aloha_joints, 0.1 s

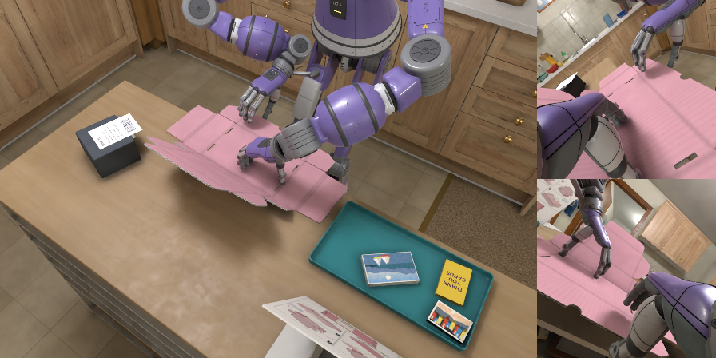R joints 78 23 -122 125 -18 -115 118, 369 -51 16, 51 -7 -86, 85 -11 51, 62, tips 15 8 124, 21 85 126, 4 86 125, -12 87 122. L joints 97 32 -104 71 125 -49 -74, 515 76 16, 1 -2 -100, 5 100 -1, 90, tips 15 6 124, 21 -99 125, 5 -98 125, -12 -100 122. Torso joints 481. Base. Camera 1086 476 864, -51 -35 -79, -56 83 0
[1.688, 0.560, -1.810, 1.240, 2.190, -0.851, -1.286, 0.93, 0.015, 0.006, 0.124, 0.021, -0.099, 0.125, 0.005, -0.098, 0.125, -0.012, -0.100, 0.122, 1.353, 0.409, -2.132, 2.181, -0.321, -2.004, 2.063, 0.64, 0.015, 0.008, 0.124, 0.021, 0.085, 0.126, 0.004, 0.086, 0.125, -0.012, 0.087, 0.122, 0.481, 0.000, 0.000, 0.000]

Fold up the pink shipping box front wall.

[1.686, 0.543, -1.829, 1.222, 2.172, -0.849, -1.273, 0.94, 0.015, 0.005, 0.124, 0.021, -0.098, 0.125, 0.003, -0.101, 0.127, -0.012, -0.100, 0.122, 1.292, 0.437, -2.077, 2.119, -0.442, -1.960, 2.000, 0.65, 0.015, 0.008, 0.124, 0.021, 0.085, 0.126, 0.004, 0.086, 0.125, -0.012, 0.086, 0.122, 0.480, 0.000, 0.000, 0.000]
